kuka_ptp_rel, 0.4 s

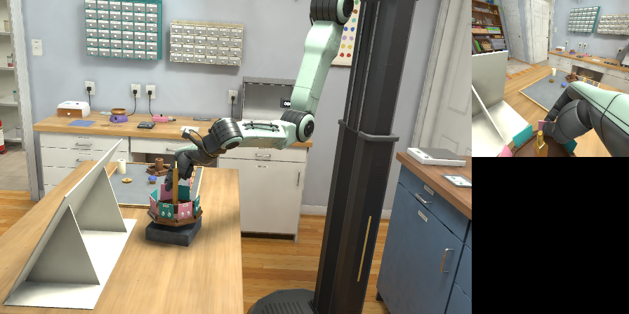R joints -37 13 87 -46 -92 123, 607 189 133, 51 9 -86, 17 -99 -1, 0, tips 20 46 148, 23 62 150, 8 54 76, -14 52 67. Torso joints 829. Base. Camera 639 1329 601, -19 -93 -31, -98 18 6

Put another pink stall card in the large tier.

PTP_REL {A1 0.34, A2 1.45, A3 -2.46, A4 0.48, A5 -0.63, A6 -1.03}
